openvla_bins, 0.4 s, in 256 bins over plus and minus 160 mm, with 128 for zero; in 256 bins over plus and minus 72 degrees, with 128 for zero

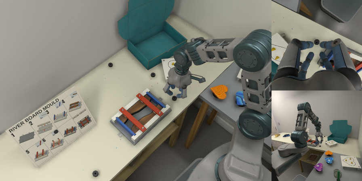R 193 1 1166, 0 54 84, -92 33 -22, 35, tips 0 -27 158, 27 0 157, 0 27 158, -27 0 157. Base. Camera 1049, -1 -56 -83

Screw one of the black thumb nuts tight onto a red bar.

129 130 132 127 128 127 58 128 128 128 128 128 128 128 128 128 128 128 128 128 128 128
